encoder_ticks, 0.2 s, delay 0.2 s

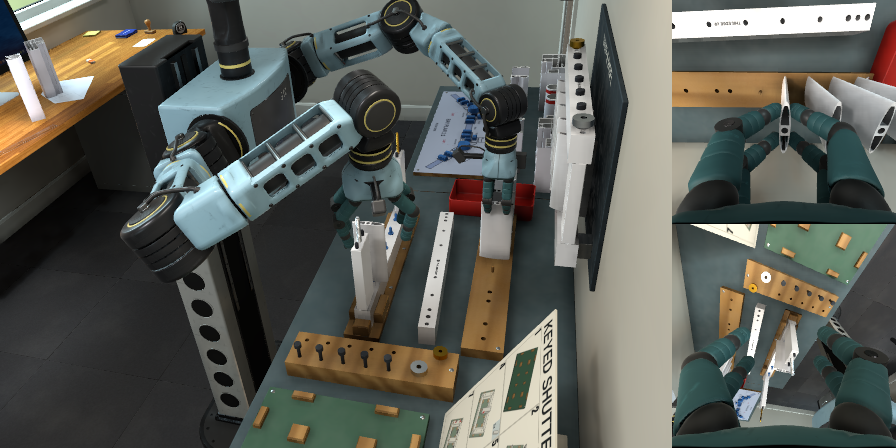R joints 109 72 -83 108 -66 109 22, 398 -297 318, -6 16 -99, -93 -36 0, 69, tips 19 -43 131, 19 43 131, -19 43 131, -19 -43 131. L joints 112 8 -128 68 -54 69 136, 554 61 145, 0 0 -100, -1 100 0, 4, tips 19 11 130, 19 -9 131, -19 -10 130, -19 10 130. Torso joints 656. Base. Camera 616 -1013 834, -30 77 -56, 95 30 -10
3294,2863,1109,3276,1300,3287,2295,69,19,-43,131,19,43,131,-19,43,131,-19,-43,131,3324,2141,587,2822,1428,2832,3596,4,19,11,130,19,-9,131,-19,-10,130,-19,10,130,656,0,0,2048

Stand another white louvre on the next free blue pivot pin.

3294,2863,1109,3276,1300,3287,2295,70,19,-44,130,19,43,131,-19,43,131,-19,-43,131,3357,2148,603,2823,1442,2869,3592,0,19,-3,123,19,15,117,-19,12,118,-19,-13,117,656,0,0,2048
